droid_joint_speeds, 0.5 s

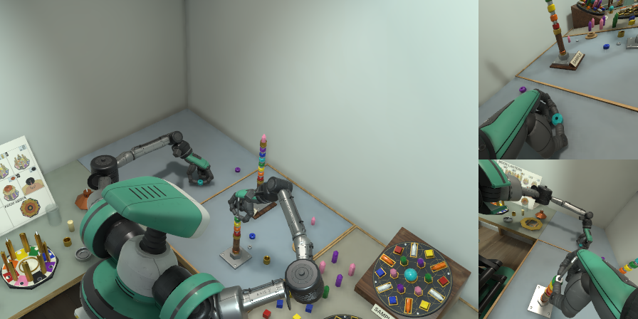R joints -49 142 84 99 139 -68 -22, 450 2 962, -31 3 -95, 10 100 0, 5, tips 18 32 106, 19 61 107, 6 44 67, -10 42 59, -21 40 54. L joints 93 65 -78 67 124 -69 -43, 600 369 767, -21 -24 -95, -75 66 -1, 8, tips 17 -30 106, 18 -62 108, 6 -44 67, -10 -41 59, -21 -40 54. Torso joints 111. Base. Camera -437 -871 2257, 55 54 -64, 72 -69 4

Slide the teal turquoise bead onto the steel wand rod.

[0.03, -0.04, -0.07, -0.12, -0.06, 0.05, 0.08, 0.84, 0.000, -0.012, 0.003, -0.002, 0.012, 0.002, 0.000, -0.002, 0.010, 0.000, -0.001, 0.010, -0.001, -0.002, 0.008, 0.20, 0.11, 0.10, 0.54, -0.09, -0.18, 0.34, 1.00, 0.000, 0.000, 0.000, 0.000, 0.000, 0.000, 0.000, 0.000, 0.000, 0.000, 0.000, 0.000, 0.000, 0.000, 0.000, 0.000, 0.000, 0.000, 0.000]
